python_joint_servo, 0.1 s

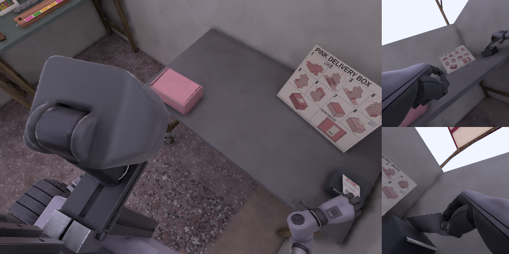R joints -9 32 78 -93 -47 128, 492 -562 935, 63 -63 -45, 34 -30 89, 0, tips 15 42 123, 21 52 125, 5 53 125, -11 48 121, -28 49 109. L joints -15 27 104 -92 41 122, 421 176 913, 31 -47 -83, -71 47 -53, 0, tips 33 -78 95, 26 -110 121, 5 -40 64, -11 -37 59, -27 -36 55. Torso joints 482. Base. Camera 132 -142 1810, 40 25 -88, 43 -90 -6
right.servo_j([-0.159, 0.550, 1.355, -1.618, -0.823, 2.230])
right.gripper.move(0.000)
right.move_thumb(0.015, 0.042, 0.123)
right.move_index(0.021, 0.052, 0.125)
right.move_middle(0.005, 0.053, 0.125)
right.move_ring(-0.011, 0.048, 0.121)
right.move_little(-0.028, 0.049, 0.109)
left.servo_j([-0.260, 0.469, 1.815, -1.606, 0.720, 2.131])
left.gripper.move(0.000)
left.move_thumb(0.033, -0.078, 0.095)
left.move_index(0.026, -0.110, 0.121)
left.move_middle(0.005, -0.040, 0.064)
left.move_ring(-0.011, -0.037, 0.059)
left.move_little(-0.027, -0.036, 0.055)
torso.move(0.482)
base.move(0.000, 0.000, 0.000)

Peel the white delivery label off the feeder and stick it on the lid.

right.servo_j([-0.180, 0.556, 1.387, -1.707, -0.908, 2.300])
right.move_thumb(0.016, 0.053, 0.120)
right.move_index(0.020, 0.044, 0.122)
right.move_middle(0.005, 0.050, 0.123)
left.move_thumb(0.034, -0.078, 0.095)
left.move_index(0.027, -0.111, 0.121)
